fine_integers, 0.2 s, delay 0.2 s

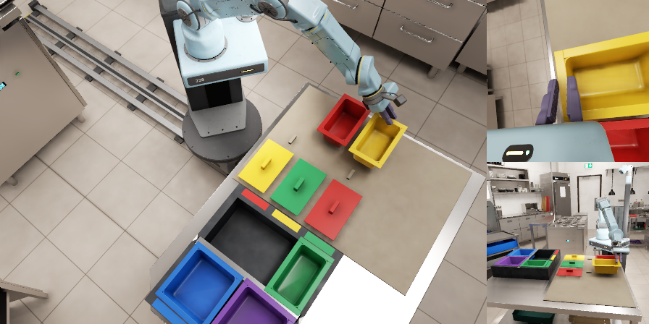R 567 505 106, 54 47 -70, 66 -75 0, 14. Camera 1095 -10 1081, -45 4 -89, 20 98 -6
56690,50497,10563,-25005,-9370,-10551,1411

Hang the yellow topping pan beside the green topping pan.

61201,43038,14376,-24995,-9398,-10562,38
